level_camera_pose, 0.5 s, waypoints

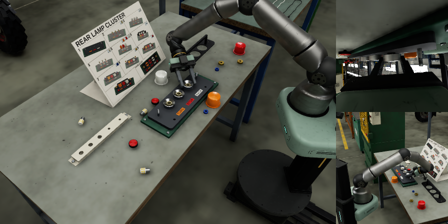R 91 760 897, 26 45 -85, 96 0 30, 46. Base. Camera 810, 0 73 69, 100 -1 0
R523690474526545415596500530046 B500500500

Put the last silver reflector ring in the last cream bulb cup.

R523691474526545415596500529037
